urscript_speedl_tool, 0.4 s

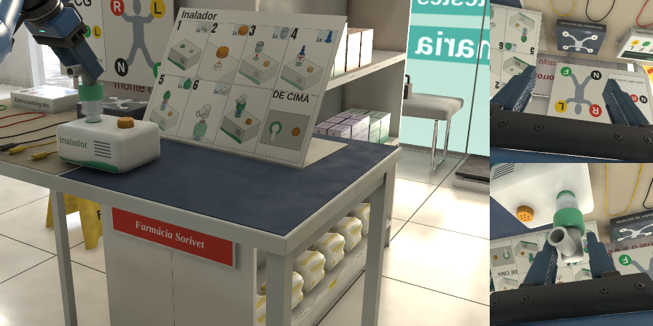R -291 175 1051, 35 83 44, -79 0 62, 42. L -398 54 1208, 35 82 45, -79 0 61, 94. Camera 349, 0 32 95, 100 0 0

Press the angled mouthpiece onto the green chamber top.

speedl(in_tool([-0.003, 0.001, -0.073, 0.00, -0.02, 0.00]), a=5) # right
rq_move(124) # right
speedl(in_tool([0.000, 0.000, 0.000, 0.00, 0.00, 0.00]), a=5) # left
rq_move(0) # left
